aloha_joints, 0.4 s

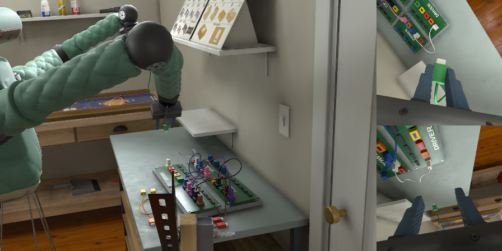R joints 119 35 -124 120 -61 29 157, 653 31 279, 3 61 -79, -100 6 1, 49. L joints 106 68 -78 117 -69 96 -90, 640 340 501, 13 -24 -96, -58 77 -27, 19. Torso joints 774. Base. Camera 262 -1561 745, 28 92 -28, 95 -31 -5
[1.849, 1.193, -1.353, 2.037, -1.209, 1.667, -1.577, 0.17, 2.081, 0.616, -2.162, 2.098, -1.069, 0.506, 2.748, 0.44, 0.774, 0.000, 0.000, 0.000]

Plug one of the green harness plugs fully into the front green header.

[1.960, 1.082, -1.323, 2.016, -1.241, 1.713, -1.497, 0.00, 2.110, 0.484, -2.164, 2.063, -1.085, 0.451, 2.858, 0.44, 0.773, 0.000, 0.000, 0.000]
